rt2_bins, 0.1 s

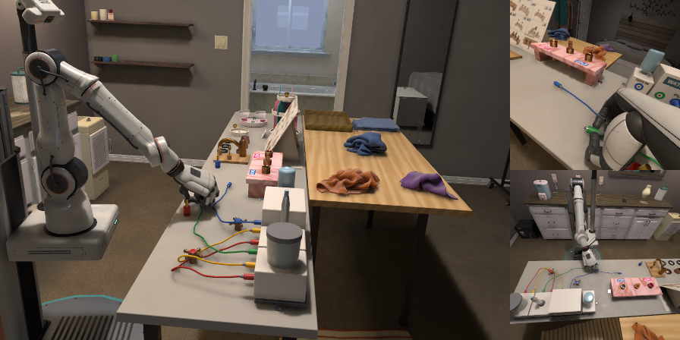R 501 80 6, 0 36 -93, 100 1 1, 0, tips 24 50 153, 26 79 156, 9 62 99, -14 57 89, -30 57 80. Base. Camera 547 -1403 672, 9 94 -34, 100 -8 4

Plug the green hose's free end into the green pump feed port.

0 131 125 138 128 128 119 255 128 127 129 128 130 129 128 128 127 128 128 127 128 128 127 128 128 128
